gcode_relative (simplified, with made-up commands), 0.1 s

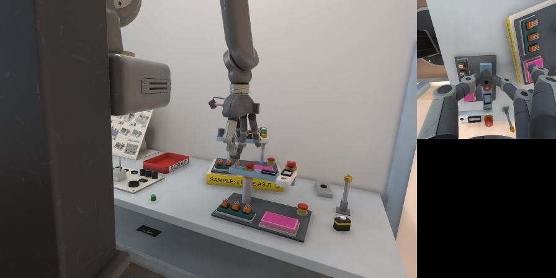R 465 -199 180, 5 -1 -100, 95 -32 5, 19, tips 0 -23 175, 30 95 176, 0 19 177, -30 107 171. Base. Camera -338 -290 385, 95 22 -21, 23 -97 4

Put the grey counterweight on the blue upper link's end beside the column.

G91 G1 X0.0 Y0.1 Z-2.3 A0.0 B0.0 C0.0 S4.1
